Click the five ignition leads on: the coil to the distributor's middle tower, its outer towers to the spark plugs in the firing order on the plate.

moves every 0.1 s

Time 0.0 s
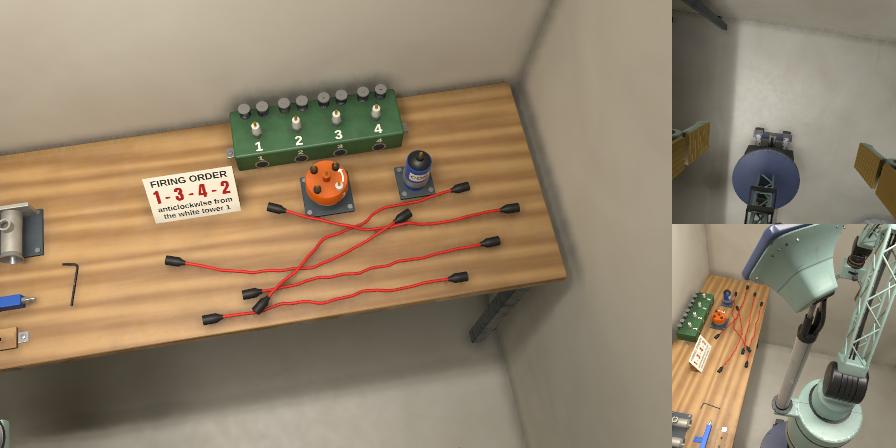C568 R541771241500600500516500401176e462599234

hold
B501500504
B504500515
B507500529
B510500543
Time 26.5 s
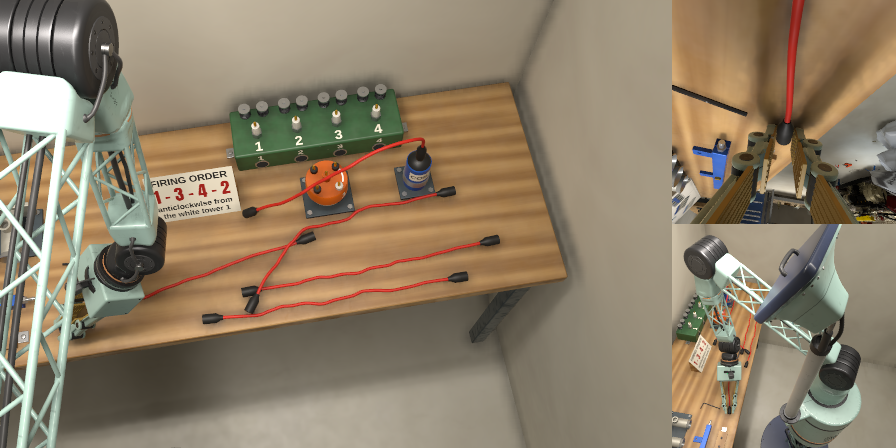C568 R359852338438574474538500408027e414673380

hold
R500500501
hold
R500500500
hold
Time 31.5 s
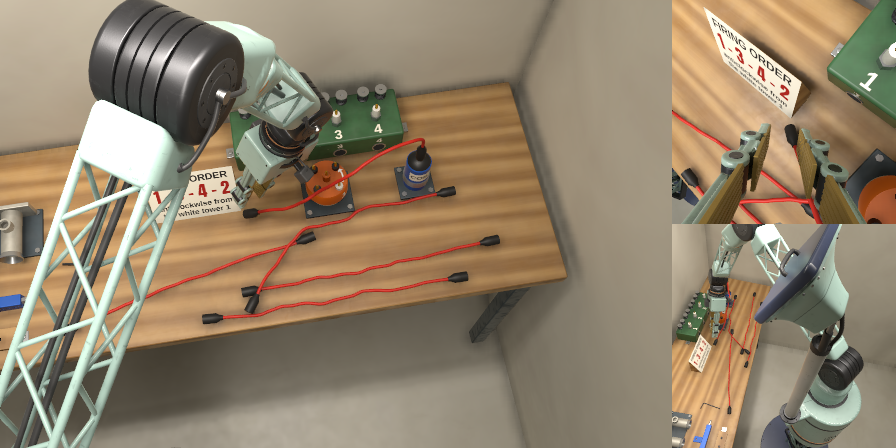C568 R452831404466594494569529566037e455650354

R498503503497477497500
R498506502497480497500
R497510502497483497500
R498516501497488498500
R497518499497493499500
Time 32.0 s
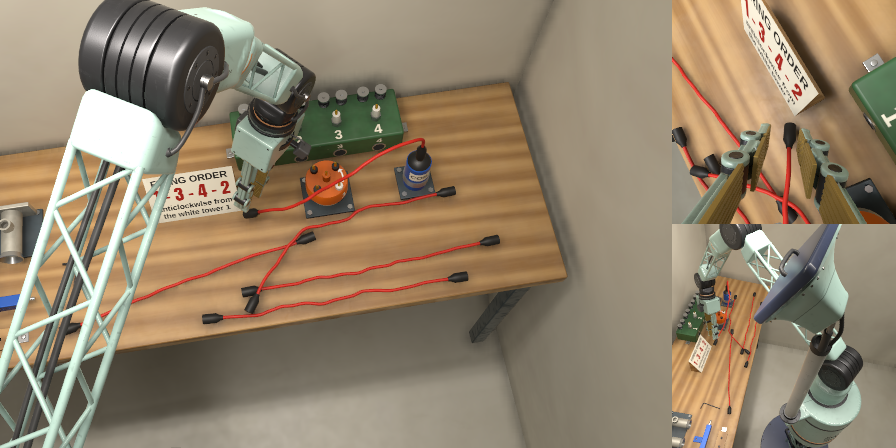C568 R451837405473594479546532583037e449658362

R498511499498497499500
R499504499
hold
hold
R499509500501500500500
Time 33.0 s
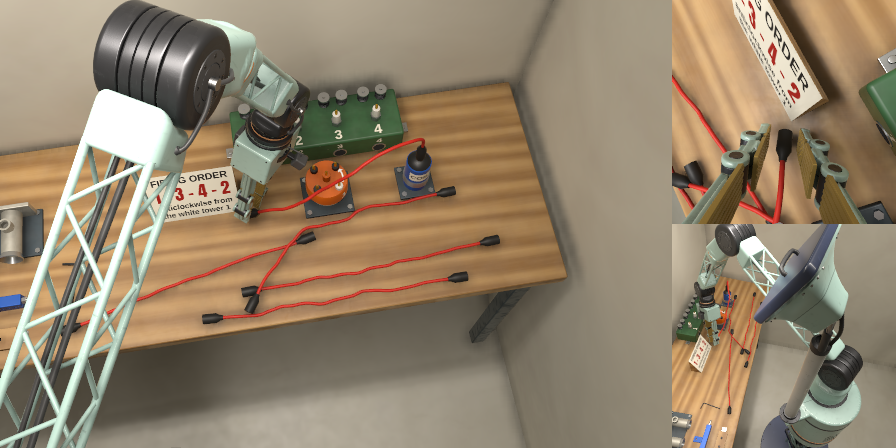C568 R450849404474594478545531584037e449666367

R499507499
R500504500
hold
R500500500500500500462
hold
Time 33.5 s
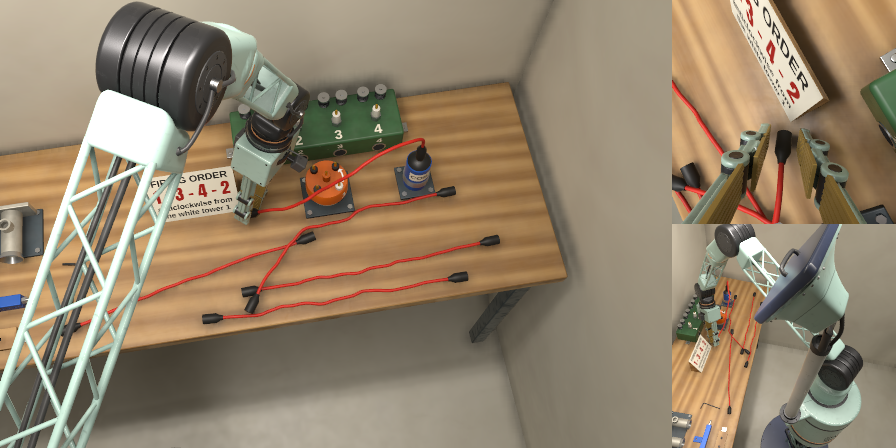C568 R449850404474594479545531584037e449668368

hold
hold
hold
hold
hold
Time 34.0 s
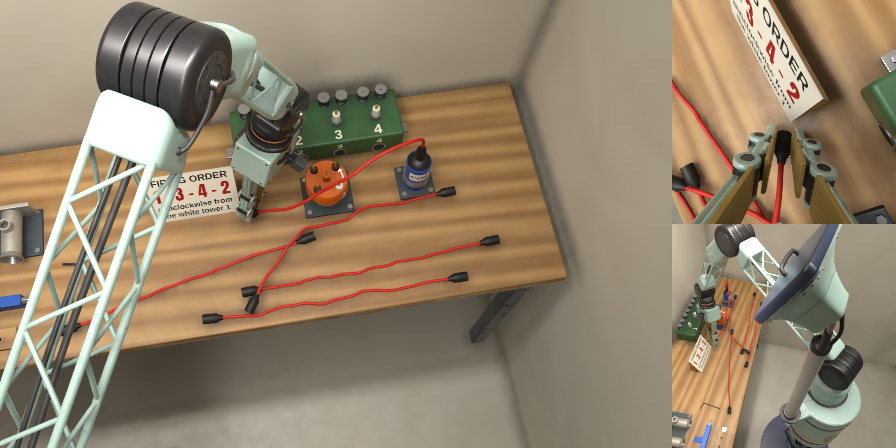C568 R449850404474594479545531584019e449668368

hold
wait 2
R501486500501500499500
R503471501502500497500
R508458502503498493500
R514455505502497490500
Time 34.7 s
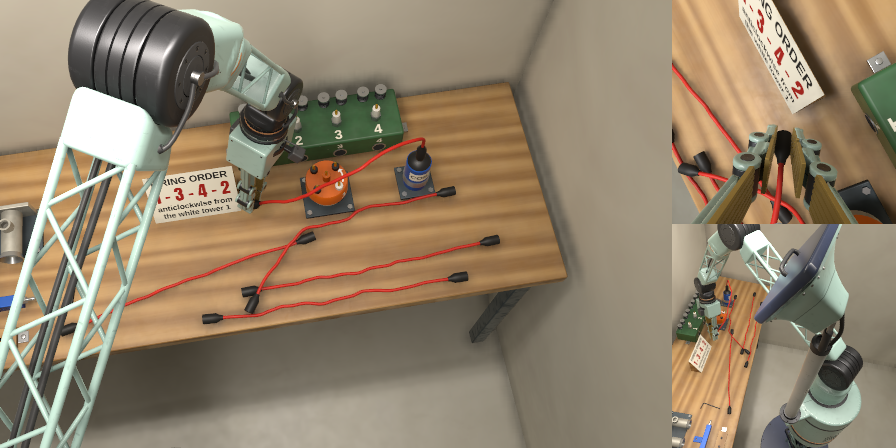C568 R452837404481597483545524586019e446657363

R522456507500495485500
R529460509499494481500
R534466511498494478500
R536470513497494476500
R537474513497494474500
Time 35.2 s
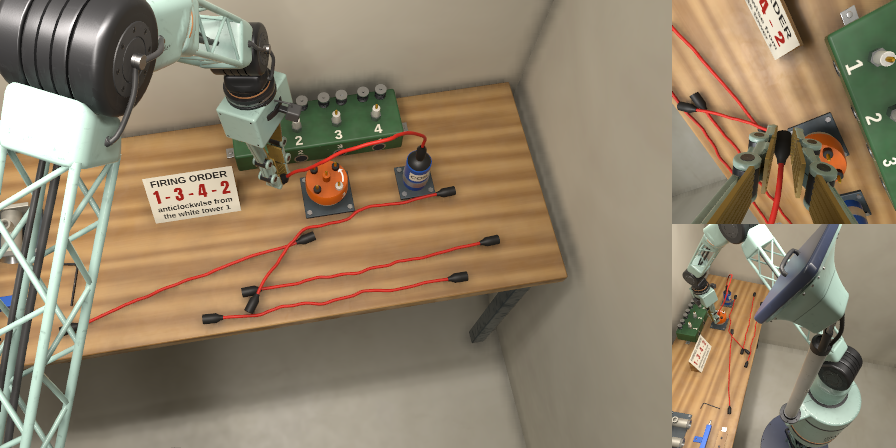C568 R469818409515597481543511590019e435642357

R536476514497494473500
R534481513496495474500
R530487512496496475500
R524496509497496478500
R518502507497496482500
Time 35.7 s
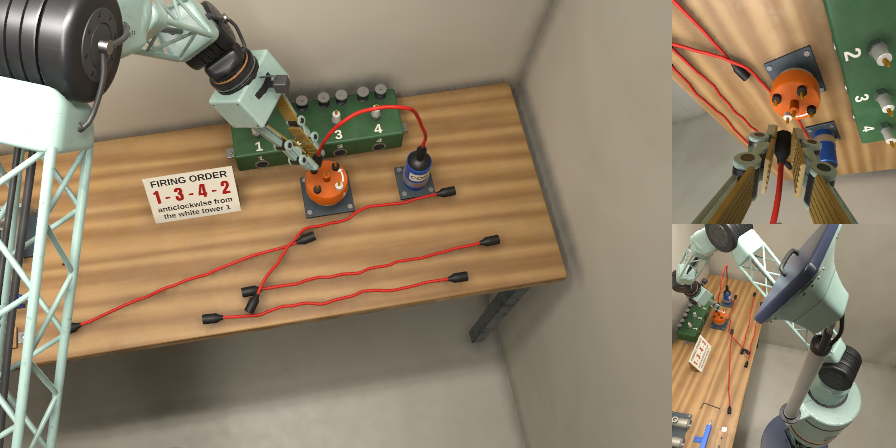C568 R484811415552583478538500593019e425646363

R513511505497497488500
R508516504498498493500
R503512501499499496500
R501504500
hold
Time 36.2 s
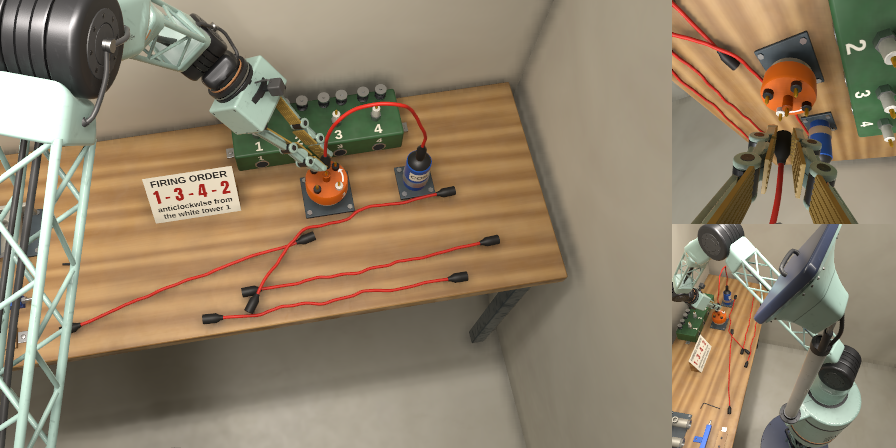C568 R487815416560576478536499593019e422654369

hold
hold
hold
R500506500
R500512500500501499500
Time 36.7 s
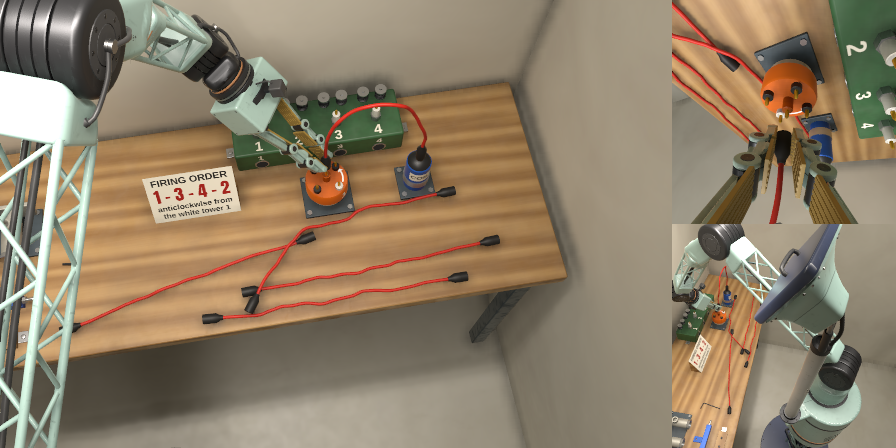C568 R487817416560577477536499593019e423654369

R500514501
R500513501
R500511500
R500512500
R500513500501499501500
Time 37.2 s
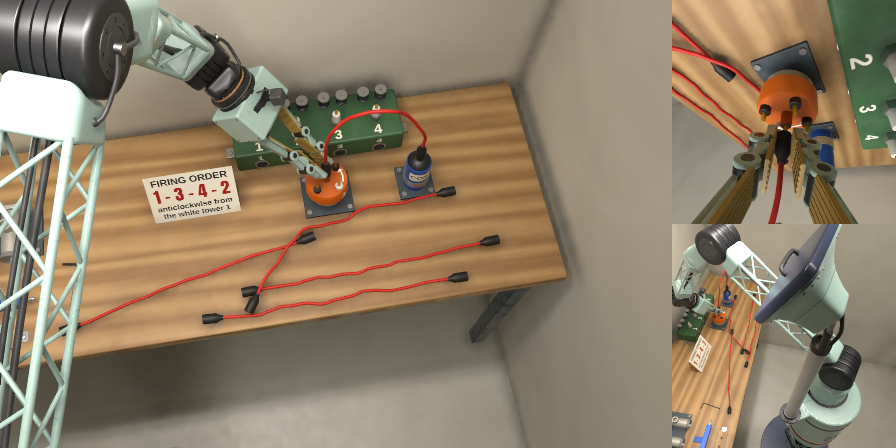C568 R487824416561576477537499593019e423660372

R501515500501499502500
R502516499501500503500
R503518499501500503500
R502515499501500503500
hold
hold
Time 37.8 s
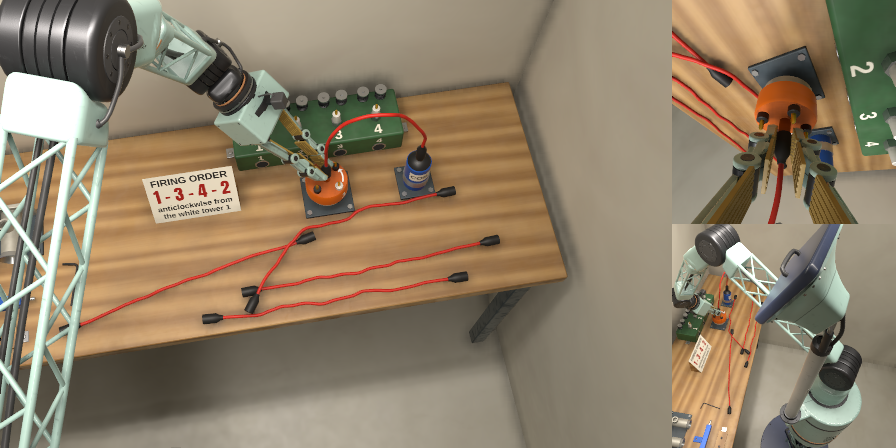C568 R487827416560577478536499593019e424663373

R501509499501500501500
R500504499500500500500
R500501499500500500500
R500498499
hold
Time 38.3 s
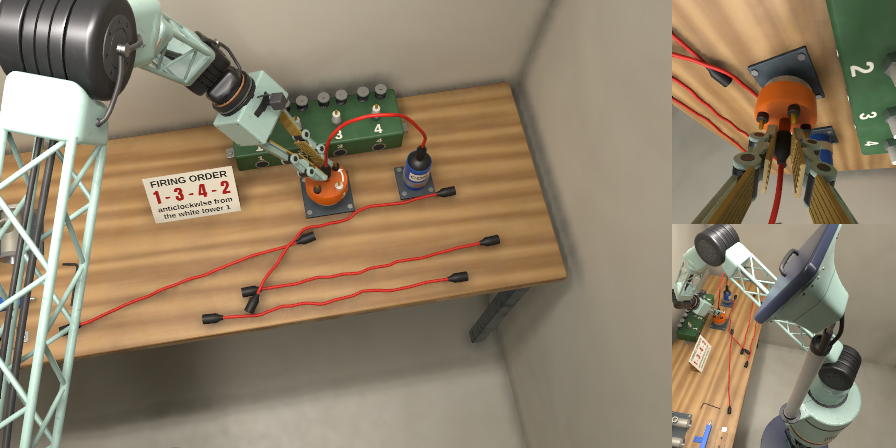C568 R487827416561576478536498593019e423662373

hold
R500498500499501499510
hold
hold
R500499499500500500500
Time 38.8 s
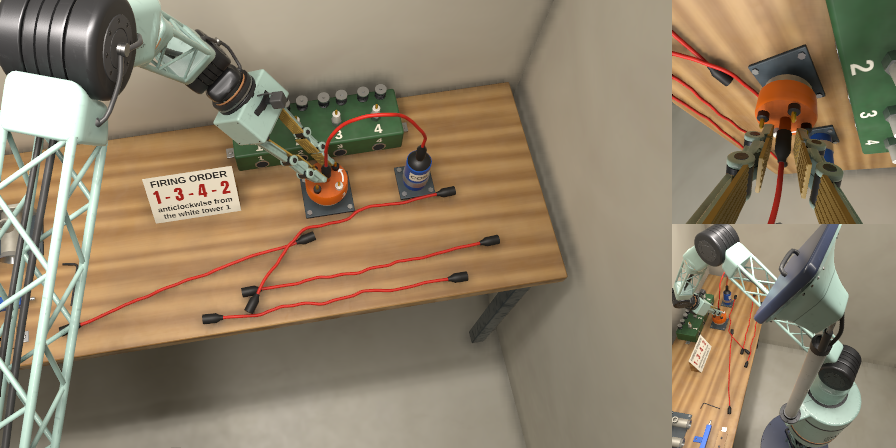C568 R487826416561576477537499593029e423662373

R500501500
hold
hold
hold
R493492502
R486483505500500500508
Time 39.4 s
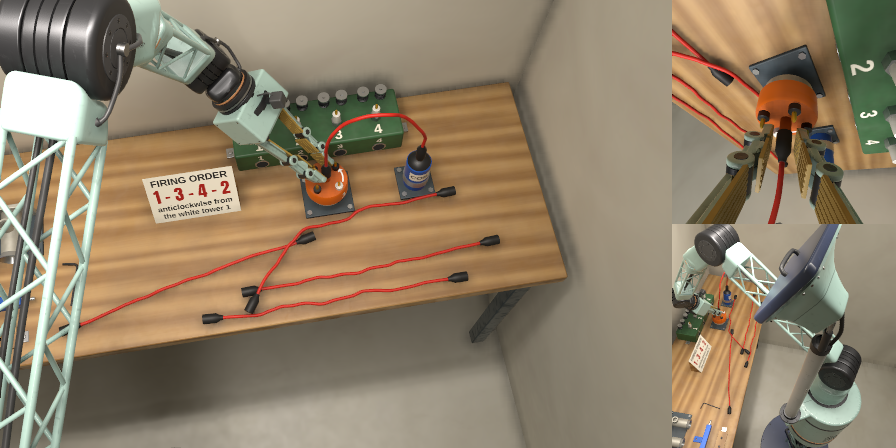C568 R487825416561576477537499593030e422661373

R479475505501500500500
R475472504503500501500
R474474497504503503500
R475480489505508504500
R479489482506513505500
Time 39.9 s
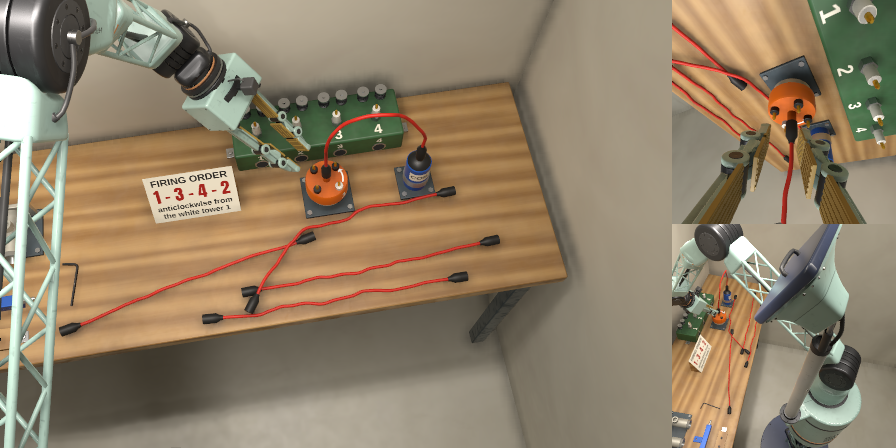C568 R474812416558579480541493591038e414648366

R481496474506518506500
R485503467506522508500
R487509463506525508500
R489512461505528508500
R490514460503529507500
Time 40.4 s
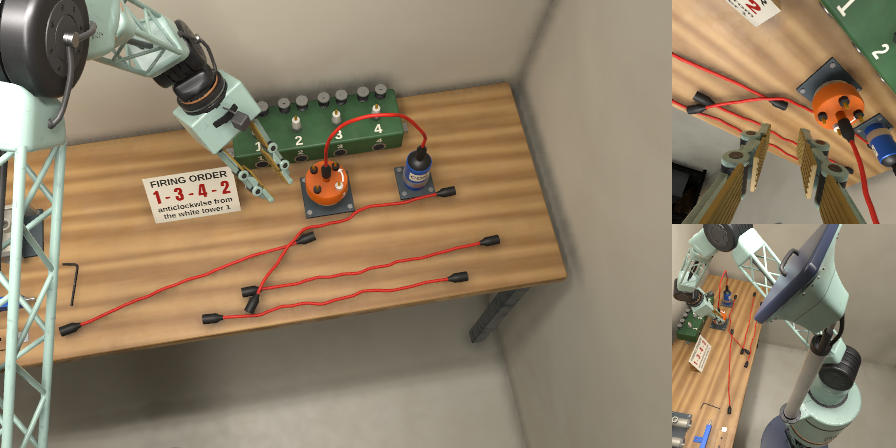C568 R465813399539588472574488566038e419640360

R492515461501529507500
R492515461500529506500
R492515461499529506500
R492516462498529505500
R493517463496529505500
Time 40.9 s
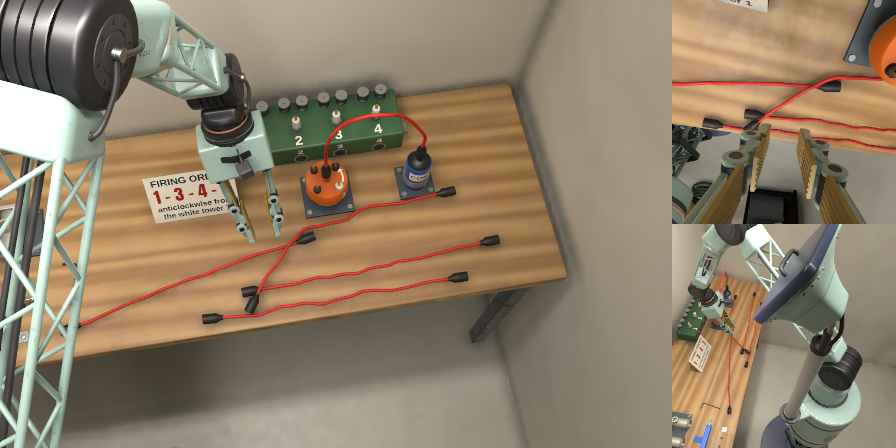C568 R460821378513590460598494520038e432641358

R493518463495528505500
R493519465494528504500
R493520465494527504500
R494522469493523504500
R495523473493519504500
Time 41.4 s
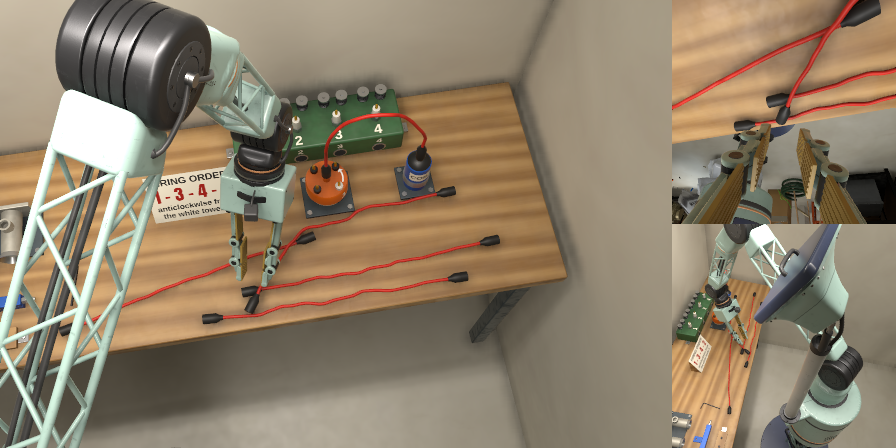C568 R456831360486586451596499472038e449650358

R495524480493514503500
R497522486495509502500
R498513493
R499504497499501501500
hold
